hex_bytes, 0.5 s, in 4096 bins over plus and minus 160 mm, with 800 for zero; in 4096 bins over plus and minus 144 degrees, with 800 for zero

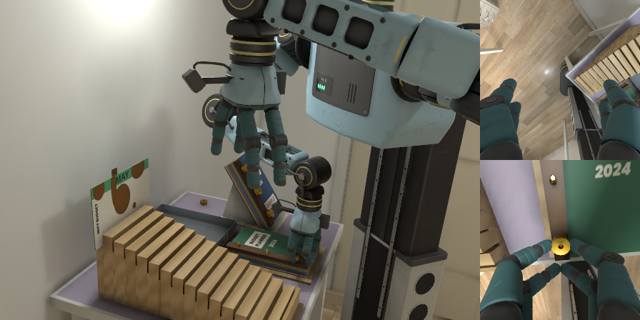R 189 604 1023, 0 100 0, 45 0 89, 18, tips 18 -16 130, 19 18 131, -19 8 127, -19 -7 127. L 21 219 620, 0 100 0, -40 0 92, 112, tips 19 66 131, 19 -66 131, -19 -66 131, -19 66 131. Base. Camera 663, 2 33 94, 100 -6 0

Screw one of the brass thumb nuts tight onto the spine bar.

873742807802803B5CF75800800800800800800800800800800800800800800800800800800000800800800800800800800800800800800800800800800
